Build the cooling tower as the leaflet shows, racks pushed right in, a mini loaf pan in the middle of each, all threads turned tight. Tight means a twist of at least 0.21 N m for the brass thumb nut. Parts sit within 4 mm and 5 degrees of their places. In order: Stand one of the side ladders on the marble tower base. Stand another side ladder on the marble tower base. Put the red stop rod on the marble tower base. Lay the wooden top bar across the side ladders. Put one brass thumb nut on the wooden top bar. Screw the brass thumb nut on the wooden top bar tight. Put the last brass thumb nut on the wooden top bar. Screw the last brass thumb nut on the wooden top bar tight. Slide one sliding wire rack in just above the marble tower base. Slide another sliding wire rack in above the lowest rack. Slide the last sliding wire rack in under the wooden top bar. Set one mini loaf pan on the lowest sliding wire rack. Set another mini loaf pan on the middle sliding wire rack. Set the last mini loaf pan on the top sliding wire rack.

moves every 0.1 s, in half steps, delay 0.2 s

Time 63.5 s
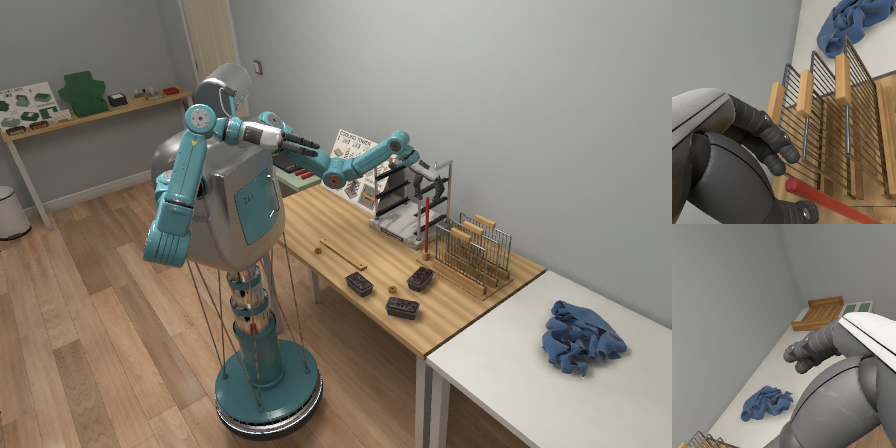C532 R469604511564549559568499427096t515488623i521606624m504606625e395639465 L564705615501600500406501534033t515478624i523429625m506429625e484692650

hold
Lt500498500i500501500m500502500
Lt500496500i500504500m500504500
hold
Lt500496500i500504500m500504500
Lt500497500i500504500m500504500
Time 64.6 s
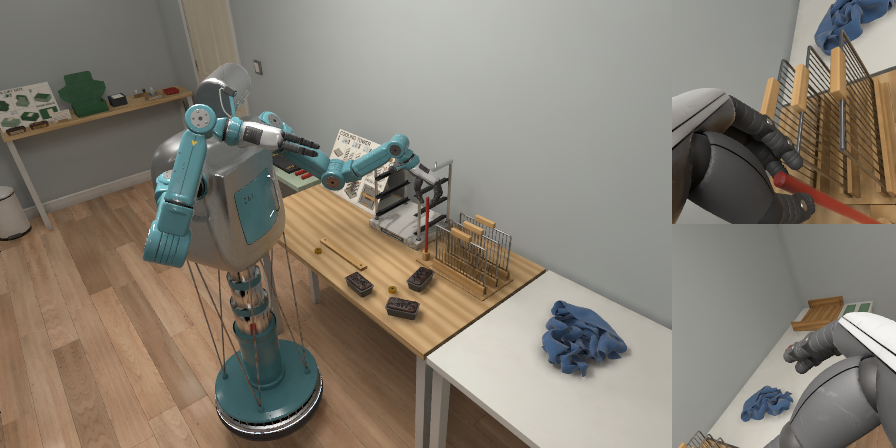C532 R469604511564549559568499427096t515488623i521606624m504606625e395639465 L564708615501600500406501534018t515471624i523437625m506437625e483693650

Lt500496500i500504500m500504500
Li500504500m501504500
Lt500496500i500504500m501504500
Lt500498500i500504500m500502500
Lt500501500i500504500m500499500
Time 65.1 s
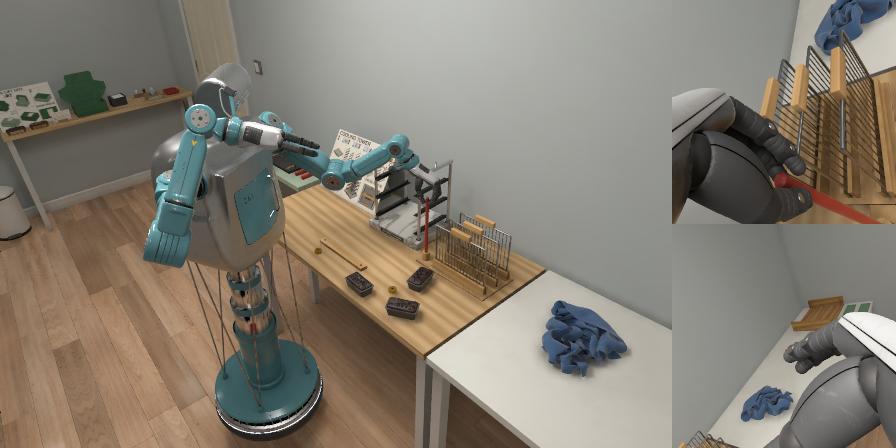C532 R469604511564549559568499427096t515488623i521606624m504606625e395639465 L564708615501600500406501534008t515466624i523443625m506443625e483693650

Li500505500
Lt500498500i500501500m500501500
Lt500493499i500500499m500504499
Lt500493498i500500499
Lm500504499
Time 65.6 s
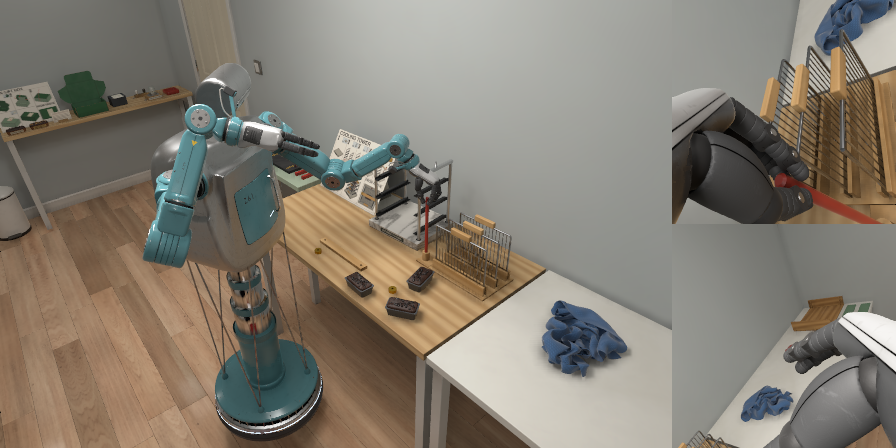C532 R469604511564549559568499427096t515488623i521606624m504606625e395639465 L564708615501600500406501534006t516466625i524447625m507443626e483693650

Lt500495499
Lm499505498
Li499501500
L500498500
L500482500
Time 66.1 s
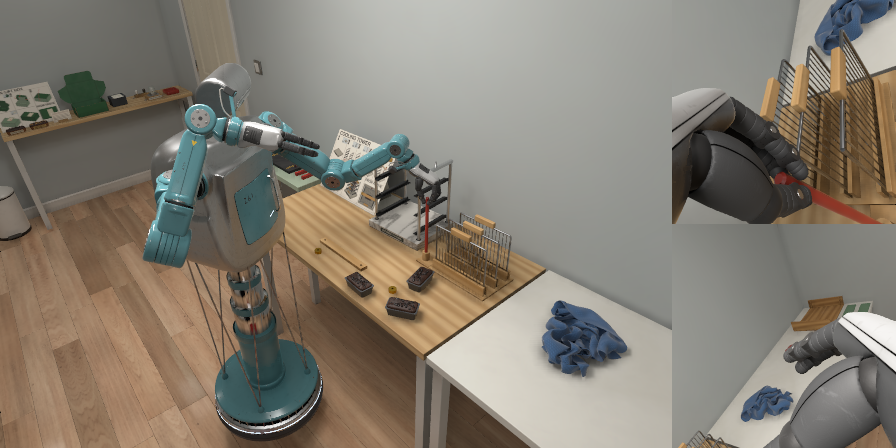C532 R469604511564549559568499427096t515488623i521606624m504606625e395639465 L564708615501600500406501534004t516465625i524447625m507444626e483693650

L500464500
L500454500
L500452500t499494498i500502499
L500454500
L500460500
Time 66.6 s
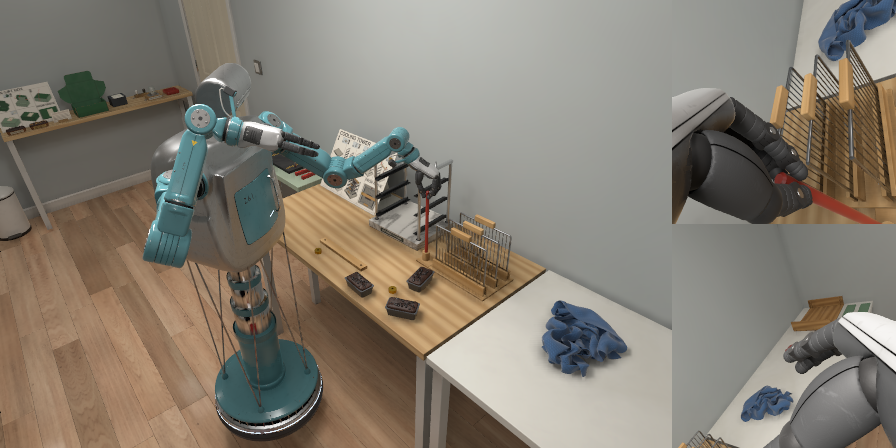C532 R469604511564549559568499427096t515488623i521606624m504606625e395639465 L564700615501600500406501534004t516465625i523447625m506444626e485690650

L500476500m500505498
Li500501500
hold
hold
L479492520498500498500
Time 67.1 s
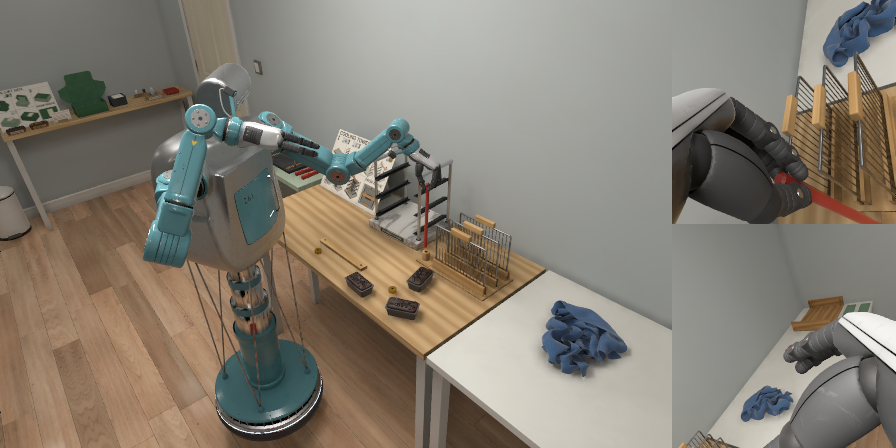C532 R469604511564549559568499427096t515488623i521606624m504606625e395639465 L564694615501600500406501534003t516464624i523448625m506444626e488687649

L457486542
L438490562497498496500
L430498574497496496500
L439508586500492498500
L454512596502486500500
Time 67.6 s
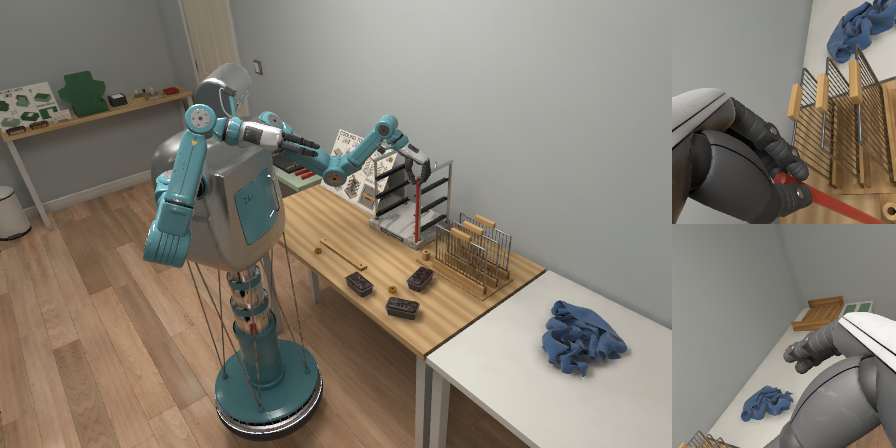C532 R469604511564549559569499427096t515488623i521606624m504606625e395639465 L557692623503600498406504533003t516464624i524448625m506444626e484691655

L480512603502482502500
L505510607505480503500
L527506605505478505500
L541504600507478505500
L552502596507480503500
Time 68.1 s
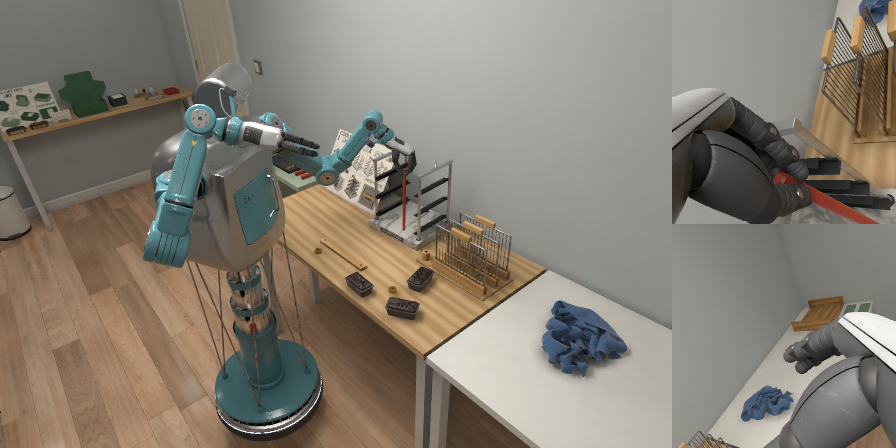C532 R469604511564549559569499427096t515488623i521606624m504606625e395639465 L549694651504600500402504519003t516464624i524448625m506444626e475697670

L558500593505480503500
L563498590504478501500
L567500587504478501500t498494498
L570502585502480500500
L570504581500480498500
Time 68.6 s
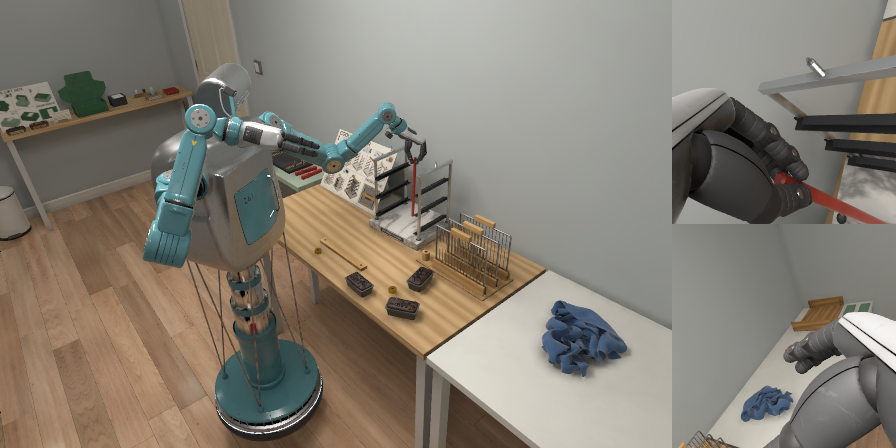C532 R469604511564549559568499427096t515488623i521606624m504606625e395639465 L563695676500600505400500499003t516464624i524448625m506444626e480688677

L559510565495480495500
L543516547493482493500
L525512524
L510504508499496496500
hold
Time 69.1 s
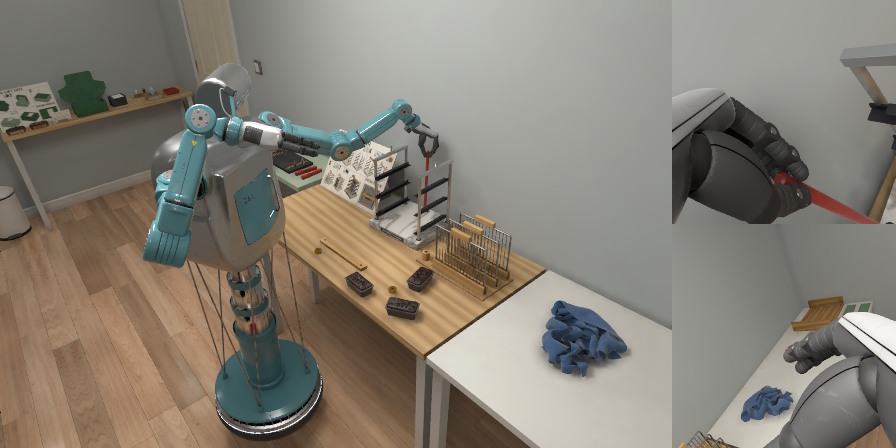C532 R469604511564549559568499427096t515488623i521606624m504606625e395639465 L578698693500600500401500483003t515464624i524448625m506444626e488676678

L500500498
hold
L504502499
L506506501
L509508502
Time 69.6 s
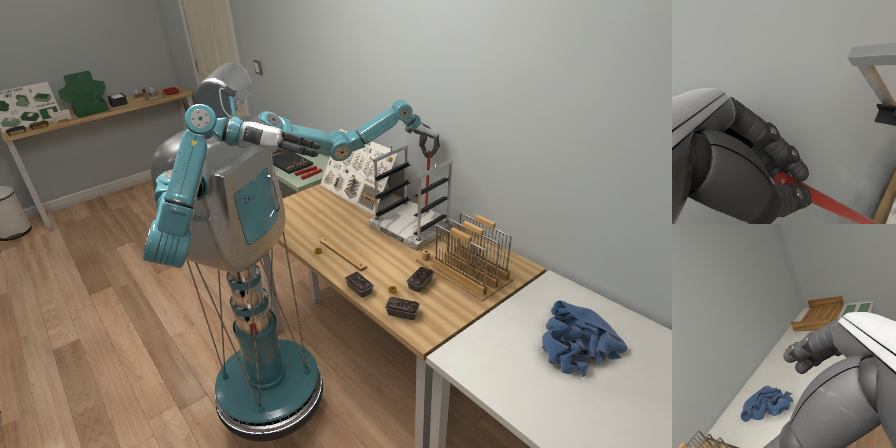C532 R469604511564549559568499427096t515488623i521606624m504606625e395639465 L578698693502600501402502482003t515464624i524448625m506444626e488676678

L509506502
L506504501
hold
hold
hold
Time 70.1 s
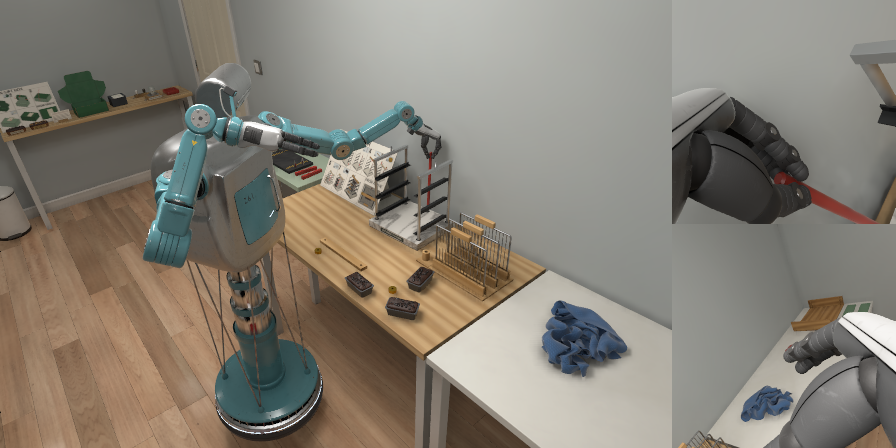C532 R469604511564549559568499427096t515488623i521606624m504606625e395639465 L580699694502600501402502482003t515464624i524448625m506444626e489674678

L498504500
L498508502
L498510502
L498508502
L500508500
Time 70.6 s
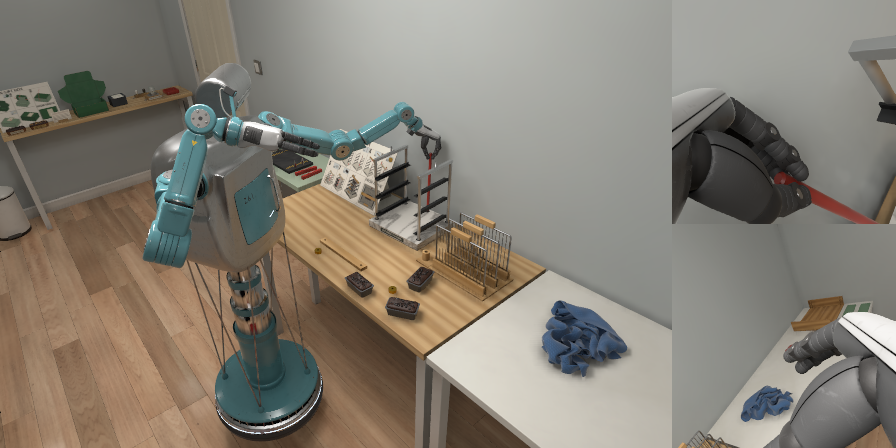C532 R469604511564549559568499427096t515488623i521606624m504606625e395639465 L580700694502600501402502482003t515464624i524448625m506444626e489675678

L500508500
L500510500
L500508500
L500508500
L500508500
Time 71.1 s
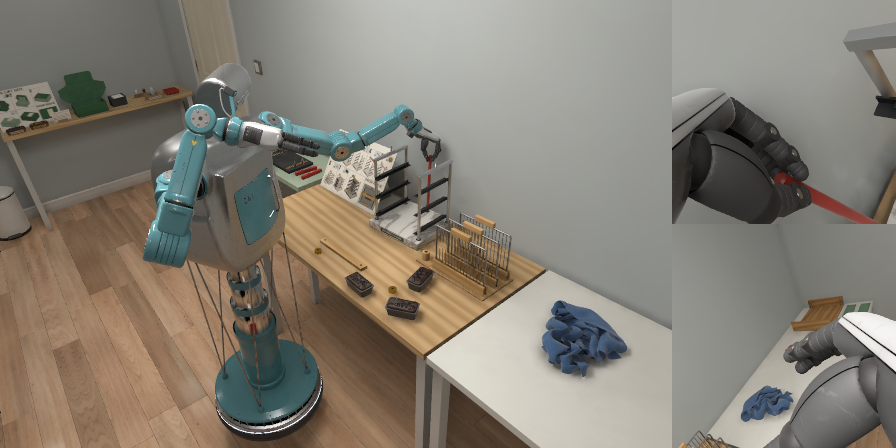C532 R469604511564549559568499427096t515488623i521606624m504606625e395639465 L580703694502600501402502482003t515464624i524448625m506444626e488676678

hold
hold
hold
L498508498
L498518498
L498522498
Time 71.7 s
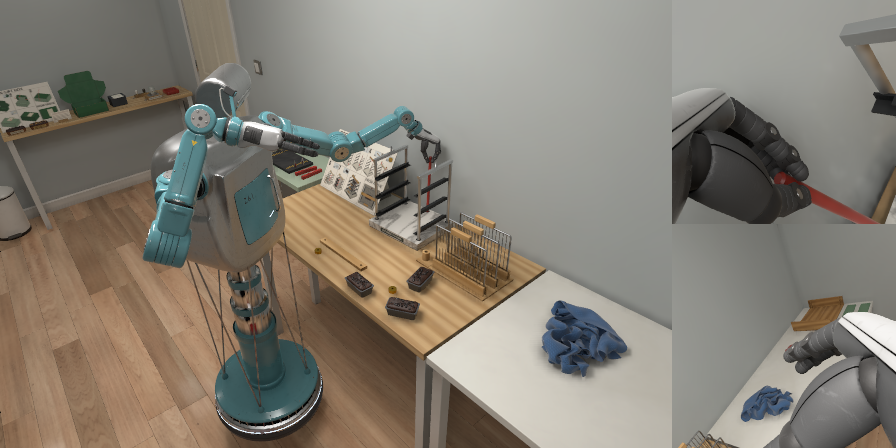C532 R469604511564549559568499427096t515488623i521606624m504606625e395639465 L580704694502600501402502482003t515464624i524448625m506444626e488676678

L500520500t498496499
L500512500t499499500m500502499
L498506500t500501500i500499500m500499500
Lt500501500i500498500m500498500
Lt500502499i500497500m500497500
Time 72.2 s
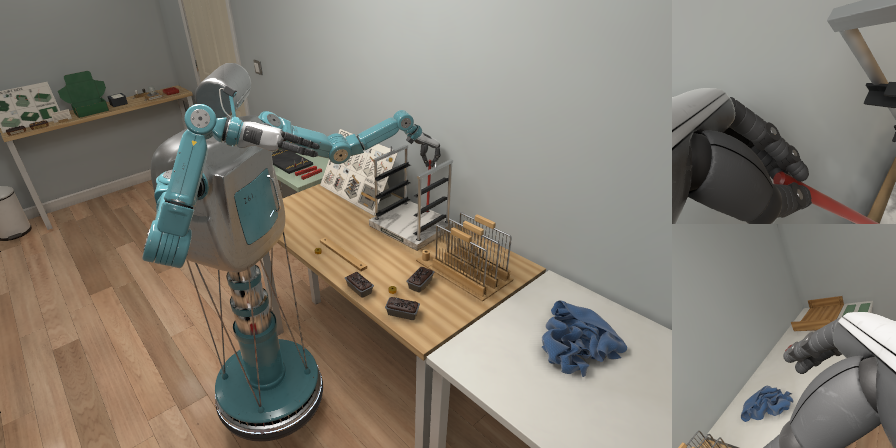C532 R469604511564549559568499427096t515488623i521606624m504606625e395639465 L580708694502600501402502482004t515465625i524448625m506444626e487678677

Lt500502500i500497500m500497500
Lt500505500i500492500m500494500
Lt500510500i500487501m500490500
Li500486501m500490500
hold
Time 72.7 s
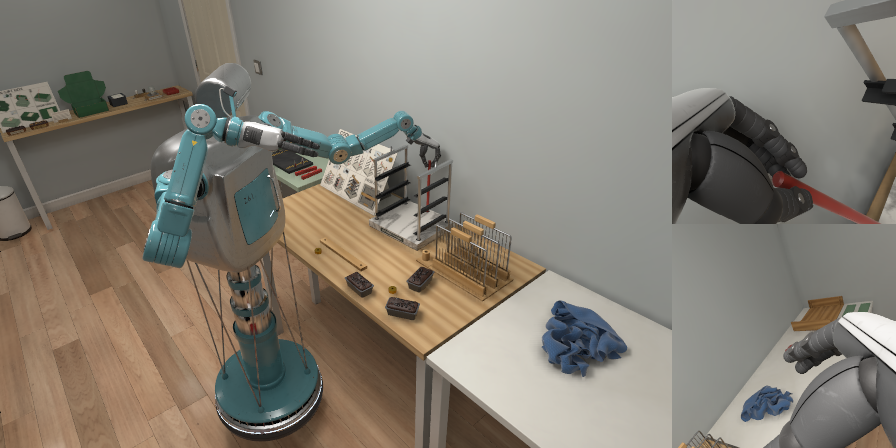C532 R469604511564549559568499427096t515488623i521606624m504606625e395639465 L579709694502600501402502482011t515468624i523444625m507439626e486679678

hold
hold
hold
hold
L500476500
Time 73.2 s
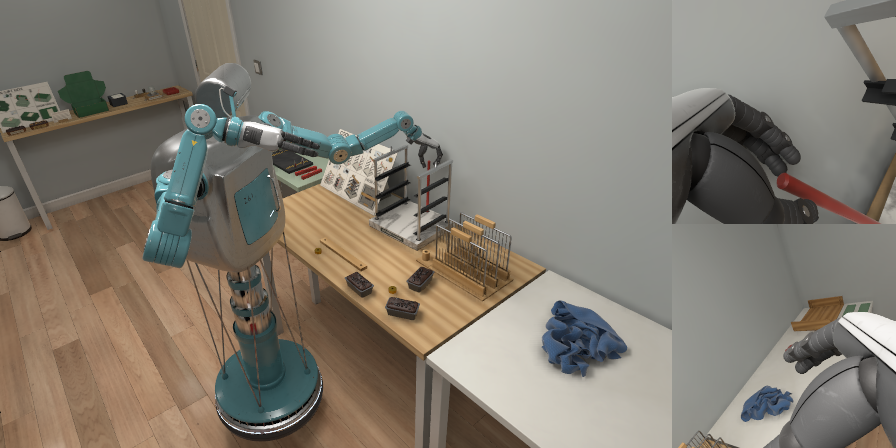C532 R469604511564549559568499427096t515488623i521606624m504606625e395639465 L579709694502600501402502482032t515477624i524430626m507430626e486679678

L498450498m500500499
L492444487500498500500
L483460473
L467498451502496502500
L450534436505492503500
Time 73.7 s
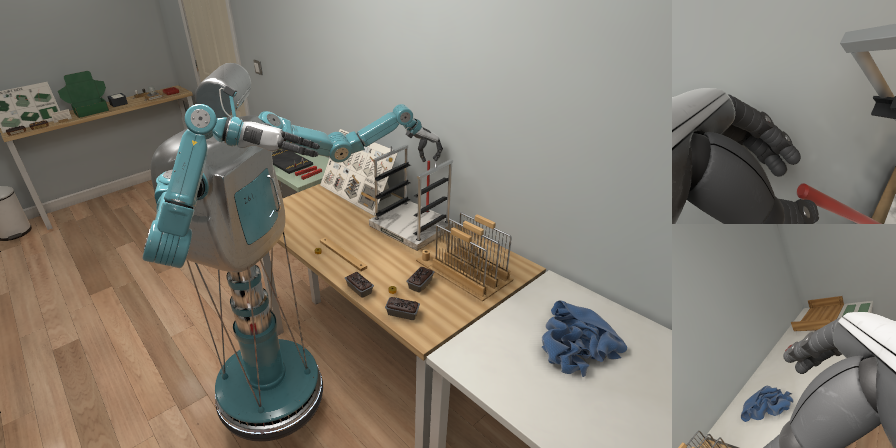C532 R469604511564549559568499427096t515488623i521606624m504606625e395639465 L579701693502600501402502481032t515477624i524430626m507430625e487677678

L439558434507490505500
L433568443507490505500
L427574458507490507500
L428574473505490507500
L442564484503492504500
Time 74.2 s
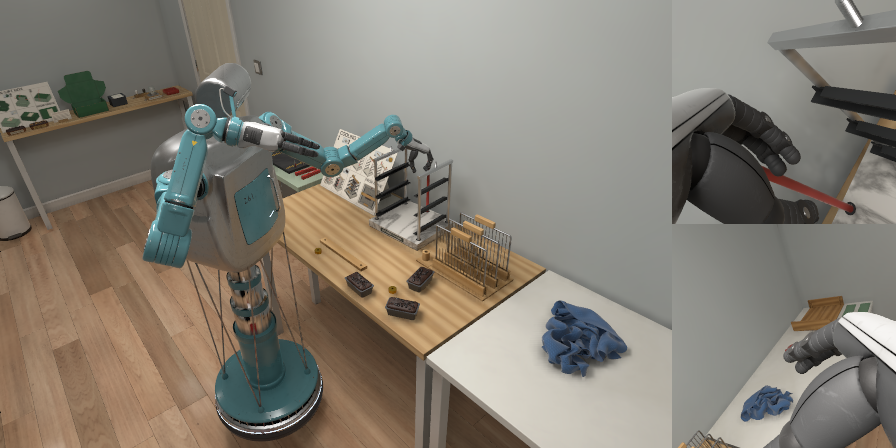C532 R469604511564549559568499427096t515488623i521606624m504606625e395639465 L566709679500600506403501475032t515477624i524430626m507430625e477693675

L459548489502494502500
L479526494
hold
L500502500
hold
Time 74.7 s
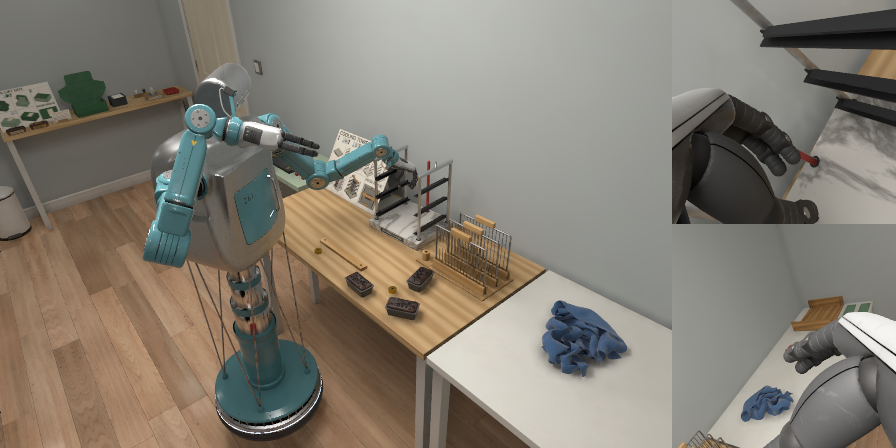C532 R469604511564549559568499427096t515488623i521606624m504606625e395639465 L552723674497600509405500469032t515477624i524430626m507430625e465703673

hold
R498490500e504496501 L500490500e499494492
R498474500e507482505 L500474500e498478488
R498460500e505466505 L500458500e498462490
R498450500e505456505 L500448500e501456494
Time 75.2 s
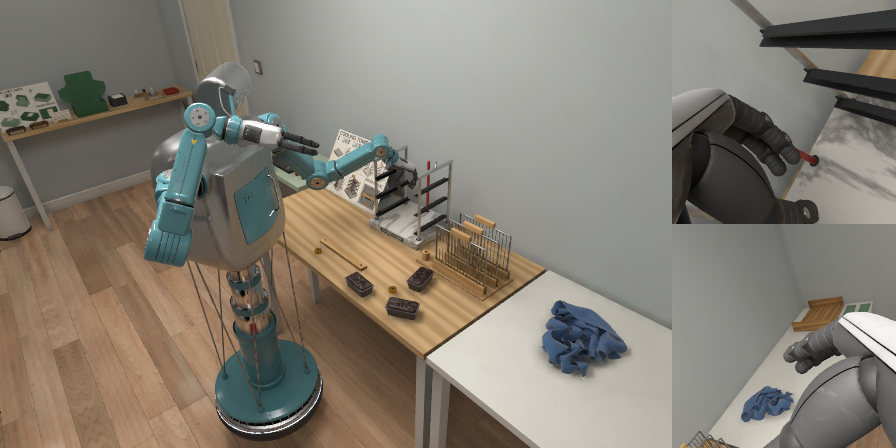C532 R469602511564549559569499427096t515488623i521606624m504606625e396639465 L552722674497600509405500469032t515477624i524430626m507430625e465703673

R500448502e507456507 L500448500e501456494
R502452502e505458505 L500454500e499458494
R502458500e501462504 L500458500e497458494
R500460498e501464504 L500458500e497458494
R500462500e501464504 L500460500e497458494
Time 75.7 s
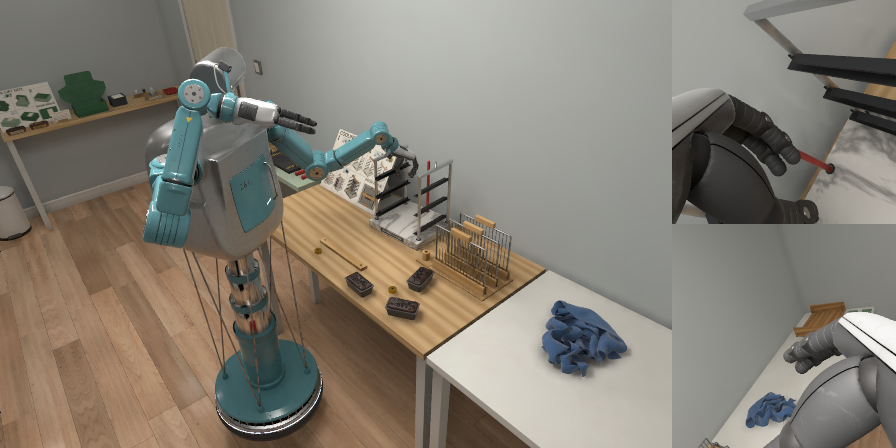C532 R469589511564549559569499427096t515488623i521606624m504606625e398628467 L552709674497600509405500469032t515477624i524430626m507430625e465692671

R502466500e496468503 L500468500e495460493
R502480500e496478501 L500480500e495470493
Le495486495
hold
hold
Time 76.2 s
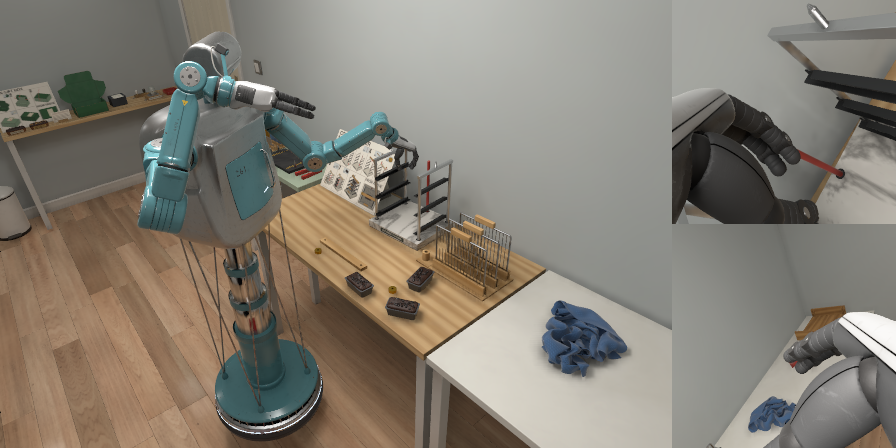C532 R469581511564549559569499427096t515488623i521606624m504606625e397619467 L552701674497600509405500469032t515477624i524430626m507430625e464681669

hold
hold
R500498500 Li500499500
Lt500507502i500491502m500495502
Lt500519502i499480502m499484502
Lt500529500i498470499m498474502
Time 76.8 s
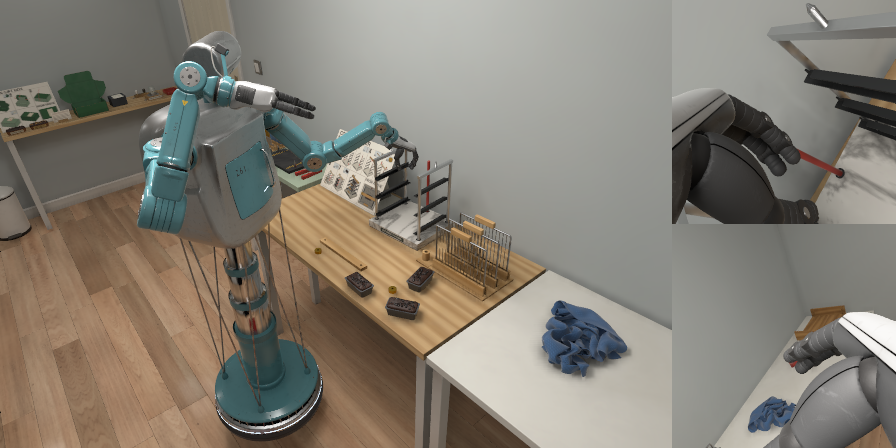C532 R469581511564549559568499427096t515488623i521606624m504606625e397619467 L552701674497600509405500469032t515477624i524430626m507430625e464681669

Lt500528497m498474500
Li498484497m498479498
hold
hold
hold
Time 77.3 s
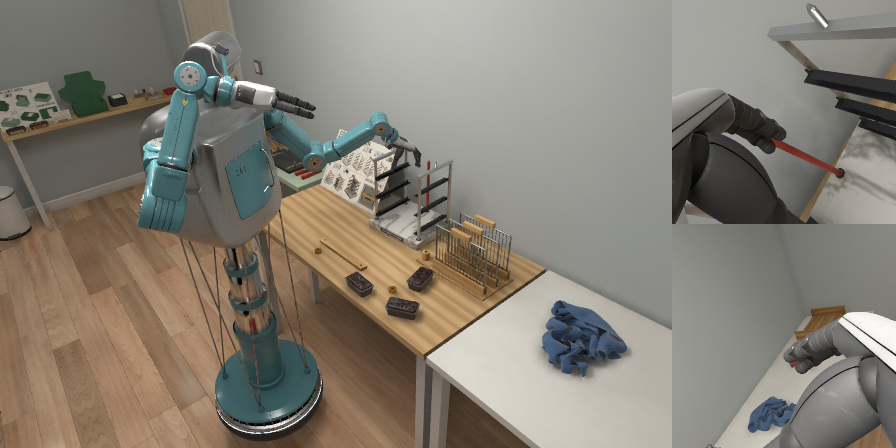C532 R469581511564549559568499427096t515488623i521606624m504606625e397619467 L552701674497600509405500469096t515511624i521396625m504397626e464681669

L481516485505494505500t500495501i500504501m500504500
L457534467512486510500t500492501i500507501m500507500
L440548452517482513500t500492501i500511500m500512500
L433558443519482515500t500492500m500512500
L430564440519484513500t500489500i500504498m500512500
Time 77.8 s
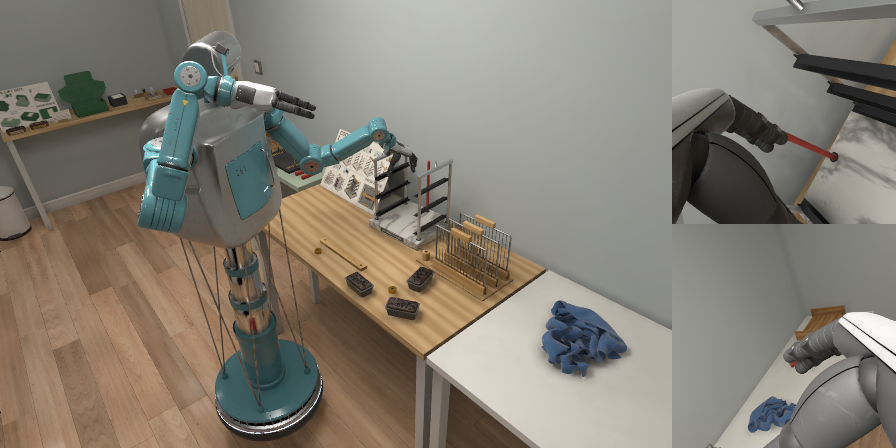C532 R469581511564549559568499427096t515488623i521606624m504606625e397619467 L546706670491599514407497463089t515506624i521404627m504399625e462683667

L428566440516486511500t500488500i500506499m500512500
L428566442514490510500t500488500i500510500m500505500
L429568444509492506500t500495500i500505500m500505500e456518492
L429570446507494503500t500496500i500505500m500503500e455516498
L428570450504494501500t500498500i500502500e449516487
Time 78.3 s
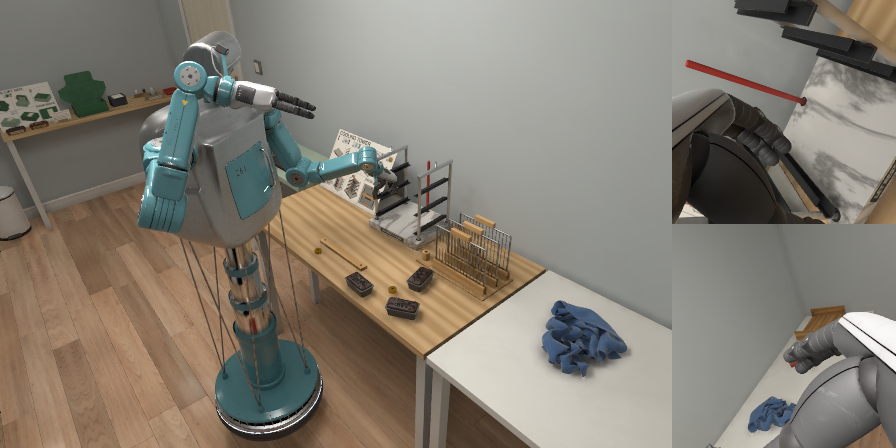C532 R469581511564549559568499427096t515488623i521606624m504606625e397619467 L527722655479594527413495451060t515490624i521415625m504415625e450690656

L428570448502494500500t500499500m500502500
L428570450t500498500i500502500e449512489
L426570452500496498500t500494500i500504500m500503500e455508500
L427570454499494496500t500499500i501501500m500500499e460506505
L425572455497494494500t500501500m500499500e466504504
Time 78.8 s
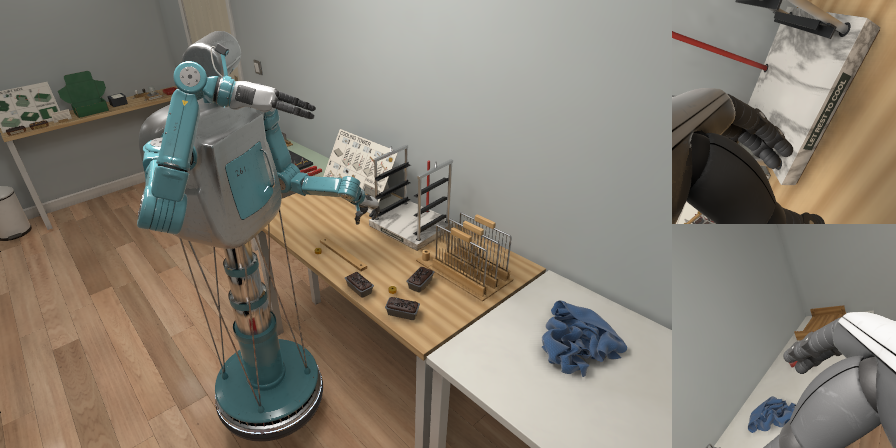C532 R469581511564549559568499427096t515488623i521606624m504606625e397619467 L507741642478593529416497446054t515488624i521419625m504419626e436694654

L427570458495494495500m500499500e473502509
L439560468497494494500i500499500e478502502
L456548480497492494500e486500499
L476526490e494500501
L493508497
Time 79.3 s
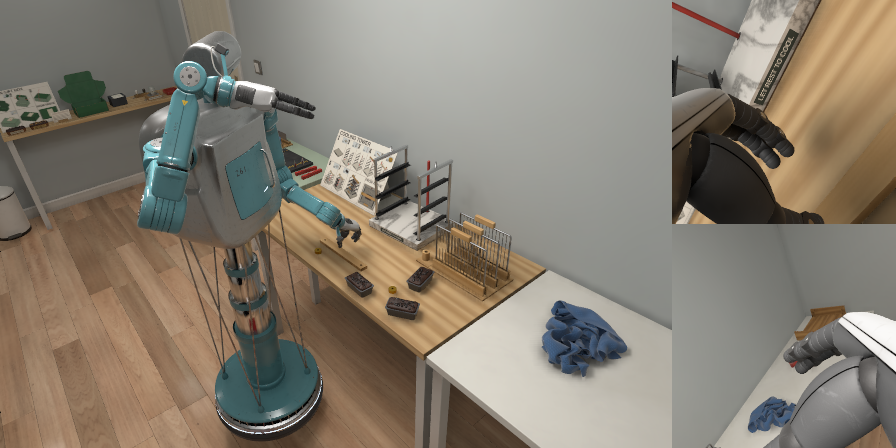C532 R469581511564549559568499427096t515488623i521606624m504606625e397619467 L489758631482595526419500442053t515487624i521419625m504419625e428695655

hold
L500500500
L500502500
L496514503
L495524507e507498507
L494530509e515498514
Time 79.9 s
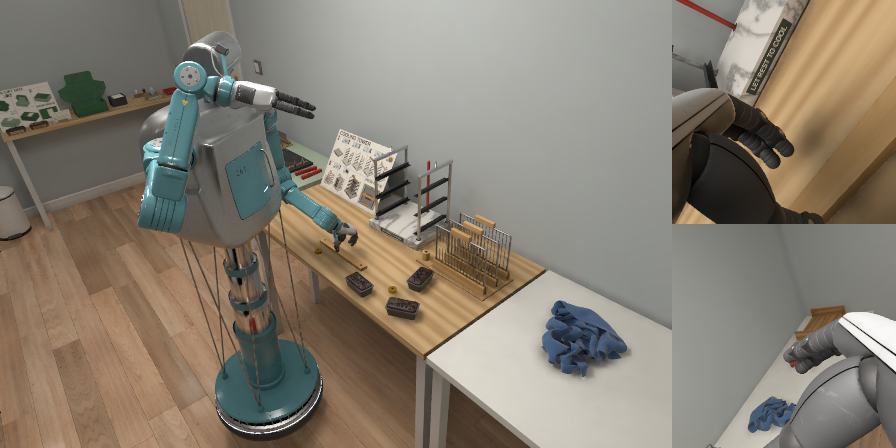C532 R469581511564549559568499427096t515488623i521606624m504606625e397619467 L487761631482595525420501440053t515487624i521419625m504419625e427695655

L494532509e514498512
L493532507e514498510
L493528507e516498509
L497516505e511498506
Le505500503
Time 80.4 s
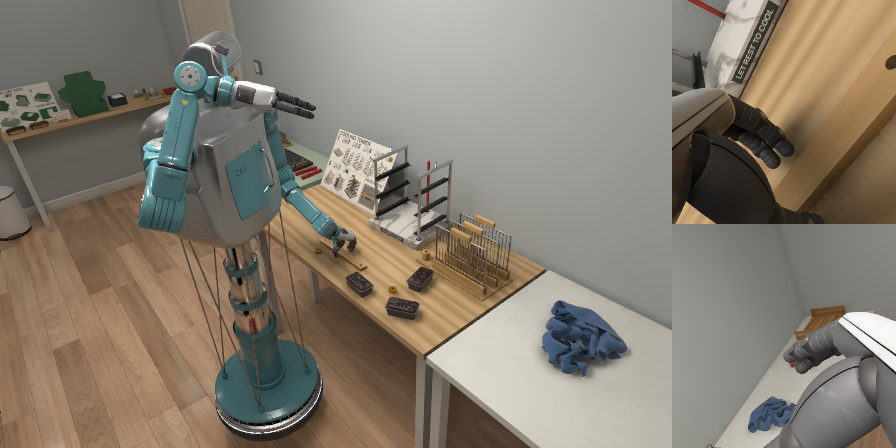C532 R469581511564549559568499427096t515488623i521606624m504606625e397619467 L485769633482595525420501440053t515487624i521419625m504419625e430695657

Lt500495500i500505500m500505500
hold
Lt500495500m500505500
Lt500496500i500505500m500505500
Lt500496500m500505500
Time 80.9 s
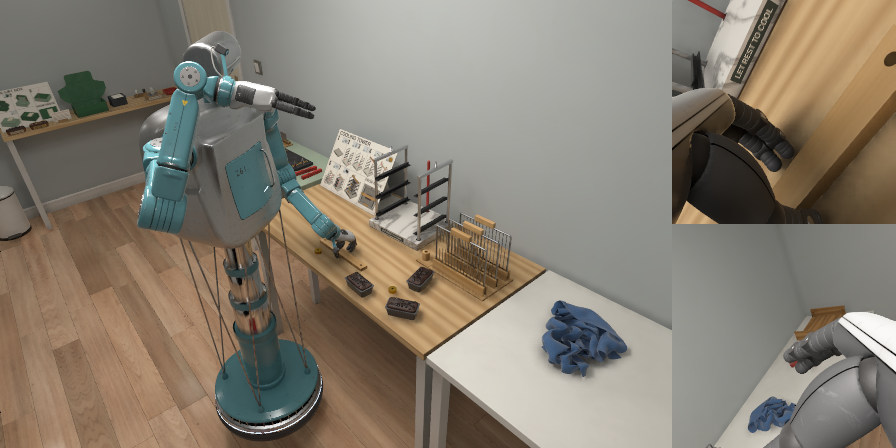C532 R469581511564549559568499427096t515488623i521606624m504606625e397619467 L486770633483595525420502440047t515484624i521421625m504423625e431695658

Lt500496500m500505500
Lt500496500m500505500
Lt500496500m500505500
Lt500496500m500505500
Lt500496500i501500500m500505500
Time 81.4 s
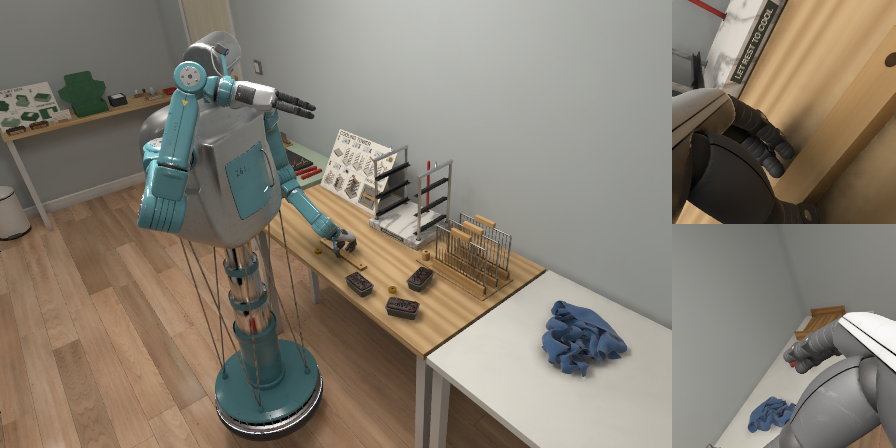C532 R469581511564549559568499427096t515488623i521606624m504606625e397619467 L486770633484595525420502440038t515479624i521422625m504430625e432695658

Lt500499500m500501500
Lt501492499i500506500m500502499
Lt501485496i500511499m500505498
Lt502479494i500515498m500507497
L494496501t501482495m500509497
L496476499t500483495i500509498m501514495
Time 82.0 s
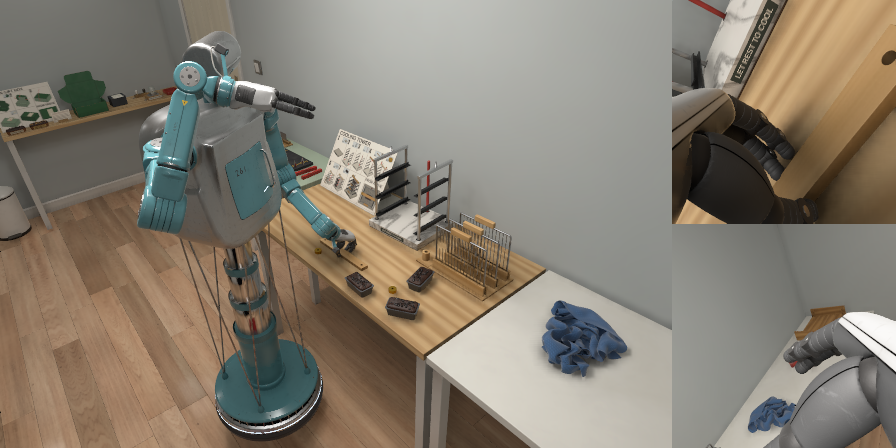C532 R469581511564549559568499427096t515488623i521606624m504606625e397619467 L486770633483595525420502440032t515475624i521423625m504432626e431695658

L500456500t500486496i500505499
L500452500t499489497i500502499m501512496
L498464500t499488497i500503500
L500482500t499485496i500504499
Lt499483495i500506499m501512496
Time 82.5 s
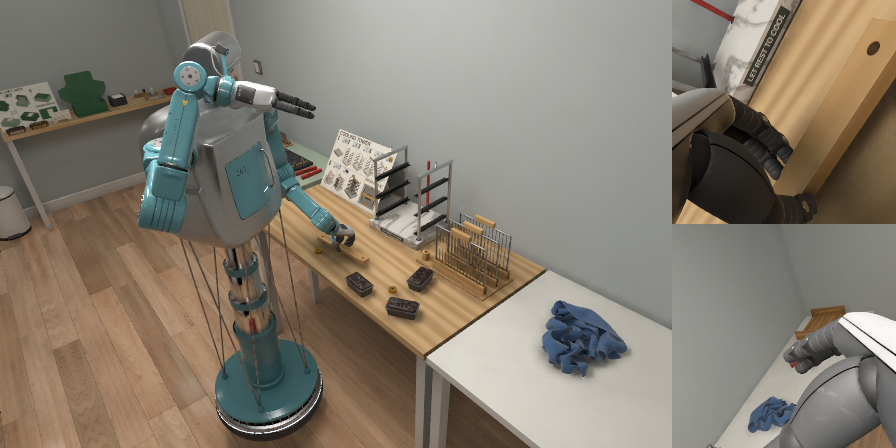C532 R469581511564549559568499427096t515488623i521606624m504606625e397619467 L485764633482595525420501440027t517472624i521430624m504432626e430695661

Lt499482495m501513496
hold
L509486502498506498500m500513495
L522462510493516493500
L537438514490526490500
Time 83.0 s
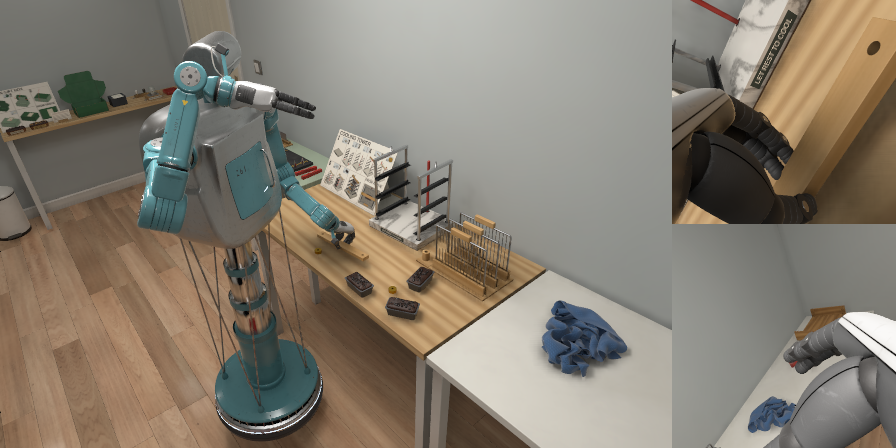C532 R469581511564549559568499427096t515488623i521606624m504606625e397619467 L485760633482595525420501440027t517473624i521430624m505432626e430694662

L553422511490532488500
L564416505492534489500e535478559
L569416498495532493500e549478544
L570418493499526494500e554480527
L572420495501522494500t498482495
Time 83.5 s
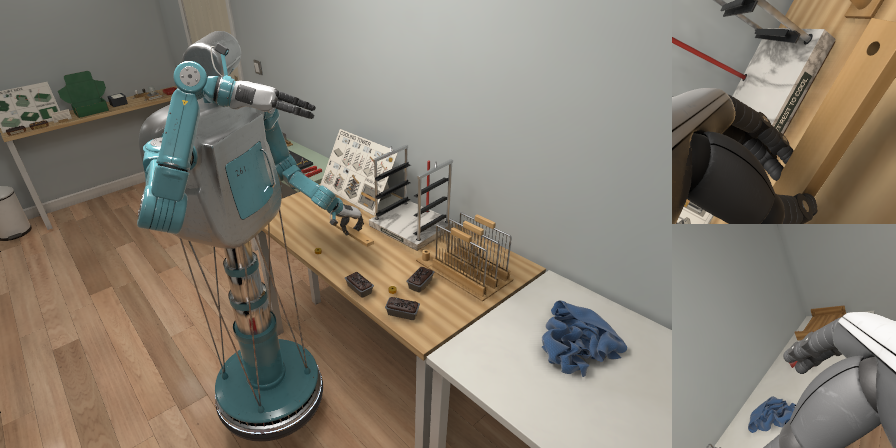C532 R469581511564549559569499427096t515488623i521606624m504606625e397619467 L497744635496598520408504460026t517473624i521430624m504432626e433691675

L571422499503520495500
L569424502504516497500
L570422507506512497500
L572422513508510499500
L573420523508508499500
